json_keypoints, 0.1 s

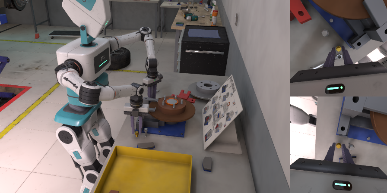R 408 -178 37, 0 -1 -100, 99 16 0, 28. L 392 203 37, 0 0 -100, -49 -87 0, 28. Base. Camera 797 -1351 909, -25 85 -47, 96 28 0
{"right": {"points": [408.3, -177.8, 156.5, 384.5, -182.2, 36.6, 431.6, -174.7, 36.5]}, "left": {"points": [392.1, 203.3, 157.1, 380.8, 182.2, 37.1, 404.0, 223.9, 37.1]}, "base": [0.0, 0.0, 0.000]}

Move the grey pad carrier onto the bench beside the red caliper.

{"right": {"points": [408.0, -168.7, 191.0, 379.4, -171.5, 70.9, 436.4, -162.7, 71.0]}, "left": {"points": [392.2, 199.7, 188.8, 377.5, 176.0, 68.9, 407.4, 221.9, 68.7]}}
